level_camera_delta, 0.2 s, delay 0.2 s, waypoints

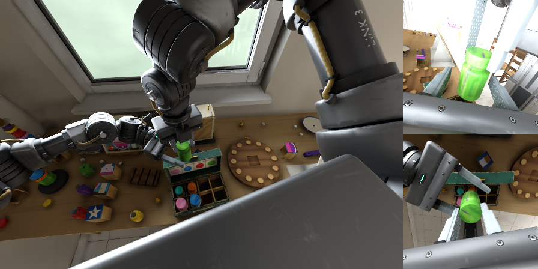R -57 368 227, 0 100 -1, 89 0 45, 38. L -50 421 227, 93 13 -35, -36 -1 -93, 72. Base. Head -20 54. Camera 726, 0 81 58, 100 0 0

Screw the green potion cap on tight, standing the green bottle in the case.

R499500500500500500462 L505501498501500501460 B500500500 E501500
